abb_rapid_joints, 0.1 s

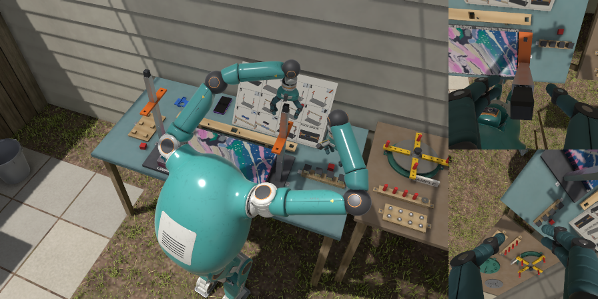R joints 119 98 -62 113 111 -109 -14, 408 -347 1136, 15 -7 -99, 50 87 1, 60, tips 0 -39 145, 12 38 146, -12 38 147. L joints 157 25 -103 56 -39 99 -17, 458 -76 1196, 0 2 -100, 26 -97 -2, 75, tips 0 47 145, 12 -46 146, -12 -46 146. Torso joints 424. Base. Camera -631 -639 2346, 50 43 -75, 61 -79 -4
T_ROB_R: MoveAbsJ [119.3,98.1,-61.7,112.9,110.7,-109.0,-13.8], vmax, fine, tool0;
T_ROB_R: g_MoveTo 59.6;
T_ROB_R: Set_thumb [0.0,-38.8,145.1];
T_ROB_R: Set_index [11.5,37.9,146.4];
T_ROB_R: Set_middle [-11.5,37.9,146.8];
T_ROB_L: MoveAbsJ [157.3,25.3,-103.4,55.7,-38.8,98.5,-16.6], vmax, fine, tool0;
T_ROB_L: g_MoveTo 75.1;
T_ROB_L: Set_thumb [0.0,46.6,145.1];
T_ROB_L: Set_index [11.5,-45.5,146.3];
T_ROB_L: Set_middle [-11.5,-45.7,146.4];
Set_torso [423.8];
Set_base [0.0,0.0,0.0];

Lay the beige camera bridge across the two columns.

T_ROB_R: g_MoveTo 60.2;
T_ROB_R: Set_thumb [0.0,-39.0,145.1];
T_ROB_R: Set_index [11.5,38.3,146.4];
T_ROB_R: Set_middle [-11.5,38.2,146.9];
T_ROB_L: MoveAbsJ [157.7,24.5,-103.0,53.0,-38.7,100.6,-17.4], vmax, fine, tool0;
T_ROB_L: g_MoveTo 75.2;
T_ROB_L: Set_thumb [0.0,46.9,145.1];
T_ROB_L: Set_index [11.5,-45.9,146.3];
T_ROB_L: Set_middle [-11.5,-45.3,146.1];
Set_base [0.0,0.2,0.0];
